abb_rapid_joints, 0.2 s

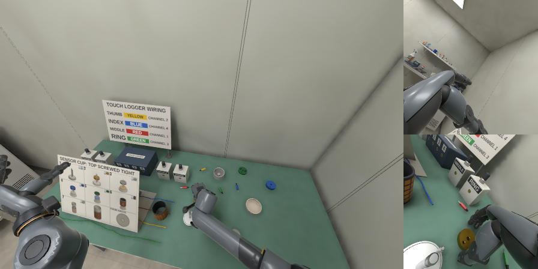R joints 5 12 -46 85 -17 -52 50, 502 -37 21, 3 -1 -100, 99 13 2, 65, tips 17 6 124, 27 87 125, 6 88 125, -13 40 67. L joints -34 15 -1 137 -78 -43 154, 429 387 469, 99 12 -3, 10 -92 -38, 96, tips 17 13 122, 29 -106 123, 6 -107 125, -18 -107 121. Torso joints 793. Base. Camera 134 -11 777, 75 -10 -65, -13 -99 0
T_ROB_R: MoveAbsJ [4.9,12.1,-45.8,85.2,-17.4,-51.9,50.3], vmax, fine, tool0;
T_ROB_R: g_MoveTo 64.8;
T_ROB_R: Set_thumb [17.0,6.1,123.6];
T_ROB_R: Set_index [27.2,86.9,124.8];
T_ROB_R: Set_middle [5.6,87.9,124.6];
T_ROB_R: Set_ring [-13.1,40.3,67.0];
T_ROB_L: MoveAbsJ [-34.0,14.9,-0.8,137.5,-78.0,-43.3,153.7], vmax, fine, tool0;
T_ROB_L: g_MoveTo 96.0;
T_ROB_L: Set_thumb [16.8,12.6,122.0];
T_ROB_L: Set_index [29.1,-105.9,123.5];
T_ROB_L: Set_middle [5.6,-106.9,124.6];
T_ROB_L: Set_ring [-18.0,-107.0,121.0];
Set_torso [792.8];
Set_base [0.0,0.0,0.0];

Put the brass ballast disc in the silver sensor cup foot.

T_ROB_R: MoveAbsJ [5.0,12.0,-45.8,84.4,-17.7,-51.4,50.6], vmax, fine, tool0;
T_ROB_R: g_MoveTo 65.5;
T_ROB_R: Set_thumb [17.0,5.6,123.6];
T_ROB_R: Set_index [27.1,87.1,124.8];
T_ROB_R: Set_middle [5.6,88.3,124.6];
T_ROB_R: Set_ring [-13.1,40.3,67.3];
Set_base [0.1,0.0,0.0];
